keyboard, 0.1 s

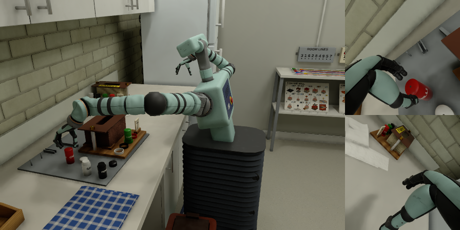R 74 447 1845, 0 100 0, -95 0 30, 81, tips 13 -10 103, 18 89 104, 3 90 105. L -450 548 1006, 0 100 0, 100 0 -1, 43, tips 13 -12 105, 20 -67 106, 6 -68 105. Base. Camera 640, 0 38 93, 100 1 0

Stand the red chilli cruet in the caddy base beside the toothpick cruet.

L> f4
